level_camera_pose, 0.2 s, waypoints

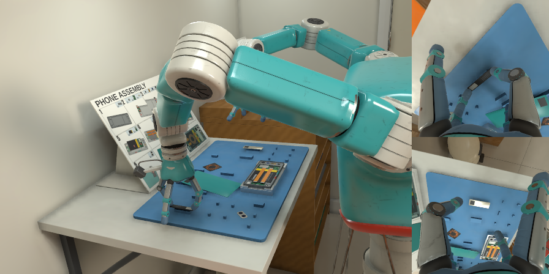R 125 354 1172, 0 100 0, 52 0 -85, 83, tips 0 -48 123, 97 0 108, 0 49 123, -95 0 110. L -99 447 789, 1 100 0, -91 1 42, 51, tips 0 32 123, 81 0 120, 0 -32 123, -83 0 118. Base. Camera 480, -3 33 94, 100 9 0
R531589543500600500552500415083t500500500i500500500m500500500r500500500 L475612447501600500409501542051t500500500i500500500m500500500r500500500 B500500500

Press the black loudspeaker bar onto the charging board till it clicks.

Rr498500498 L476607448501600500409500542036t500493498i499500501m500511497r504500502
